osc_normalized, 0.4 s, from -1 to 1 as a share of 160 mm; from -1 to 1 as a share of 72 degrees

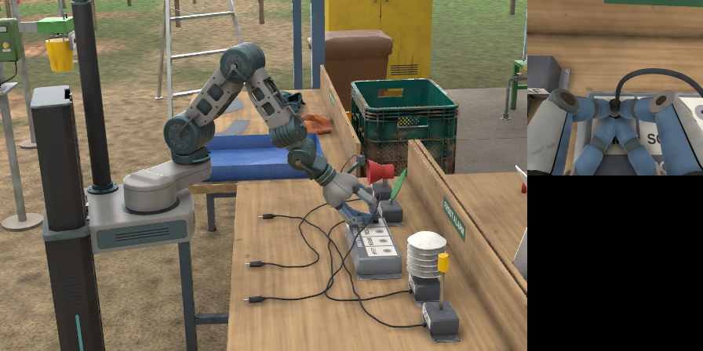R 638 -134 69, 67 -19 -72, -66 -59 -47, 10, tips 0 -19 155, 18 0 155, 0 9 151, -8 0 151. Base. Camera -72 -1852 847, 22 92 -33, 97 -25 -4

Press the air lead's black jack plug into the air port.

[-0.002, 0.001, -0.019, 0.000, 0.000, 0.000, 1.00, 0.000, 0.000, 0.000, 0.000, 0.000, 0.000, 0.000, 0.000, 0.000, 0.000, 0.000, 0.000, 0.000, 0.000, 0.000]
